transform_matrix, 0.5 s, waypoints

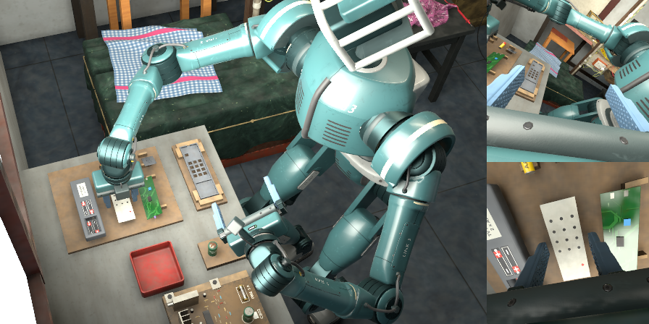R 546 -190 24, -3 -9 -100, -96 28 0, 54. L 393 78 247, -35 -92 -20, -88 25 40, 110. Base. Camera 886 637 1358, -39 -45 -80, -81 58 7
right matrix: -0.274 -0.961 -0.025 0.546 -0.957 0.275 -0.086 -0.190 0.090 0.001 -0.996 0.024; gripper: 0.054
left matrix: 0.322 -0.881 -0.347 0.393 -0.313 0.246 -0.917 0.078 0.893 0.404 -0.197 0.247; gripper: 0.110
base: 0.000 0.000 0.000

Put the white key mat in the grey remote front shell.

right matrix: -0.272 -0.962 -0.024 0.546 -0.958 0.273 -0.086 -0.190 0.089 0.000 -0.996 0.024; gripper: 0.051
